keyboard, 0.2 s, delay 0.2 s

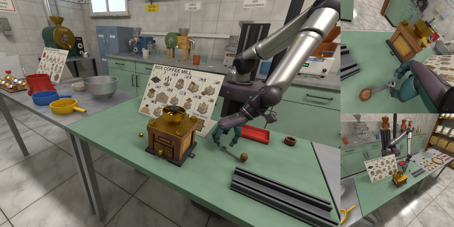R 240 382 513, 0 100 0, -100 0 9, 35, tips 15 22 124, 24 72 125, 6 72 126, -10 40 66, -21 39 60. Base. Camera 419, 2 45 89, 100 -4 0

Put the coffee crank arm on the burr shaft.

> f2
